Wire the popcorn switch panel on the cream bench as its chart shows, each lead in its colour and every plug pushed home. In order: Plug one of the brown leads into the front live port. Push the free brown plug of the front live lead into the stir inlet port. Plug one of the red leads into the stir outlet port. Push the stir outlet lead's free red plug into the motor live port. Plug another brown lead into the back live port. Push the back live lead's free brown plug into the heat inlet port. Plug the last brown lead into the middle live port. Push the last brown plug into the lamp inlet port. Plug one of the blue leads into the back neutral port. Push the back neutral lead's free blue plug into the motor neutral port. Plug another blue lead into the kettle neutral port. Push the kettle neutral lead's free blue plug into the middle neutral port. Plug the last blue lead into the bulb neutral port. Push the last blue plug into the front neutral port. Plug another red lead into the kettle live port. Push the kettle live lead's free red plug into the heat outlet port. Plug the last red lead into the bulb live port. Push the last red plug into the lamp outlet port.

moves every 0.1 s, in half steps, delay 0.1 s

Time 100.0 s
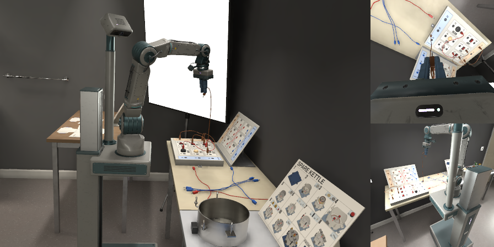C514 R528562689515598514430500572011e449511625

R502582631517502485500e509492561
R497574607514502488500
R496564589512500492500
R499556581510500493500
R496548585510500493500
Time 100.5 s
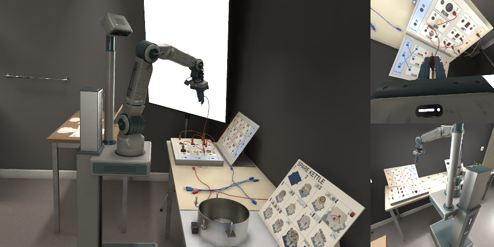C514 R528580718524594524430500571011e451509642

R495536595508500494500
R493530605508500494500
R493536618508502494500e575526545
R492542628509502491500e577532562
R491556635509500491500
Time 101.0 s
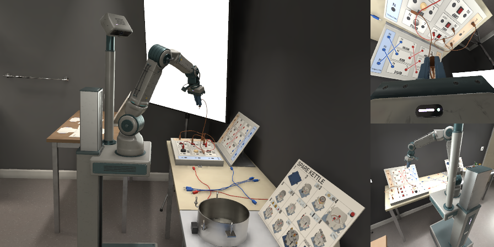C514 R527589743530591530430500572011e466513650

R490570638509500491500
R489584632509500491500
R488596625511500490500
R489606614511500490500e534558606
R488616603510500493500
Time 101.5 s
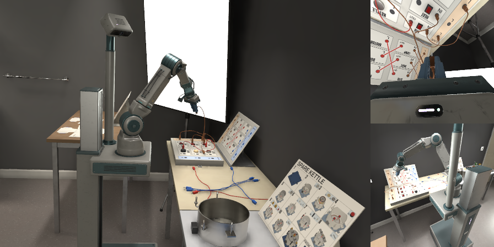C514 R525607776538585536430500572011e480524673

R489624593506500495500
R488630587
R487636572e514582596
R490644550502502499500e510582585
R493622526
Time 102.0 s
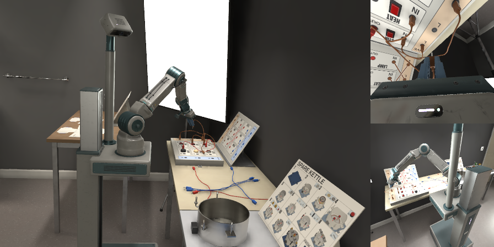C514 R522638798540583539430500571011e486542699

R497586508
R500546500
R501522497
R500508500
hold
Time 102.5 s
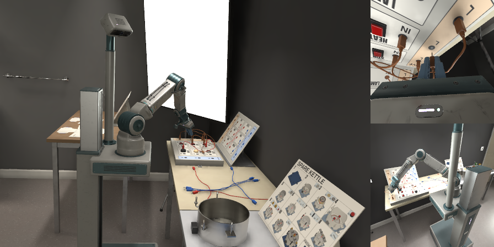C514 R521654801541582540431500572011e486552709

hold
R499502498
R499506498
R500510500498498501500
R502514499
R502514499
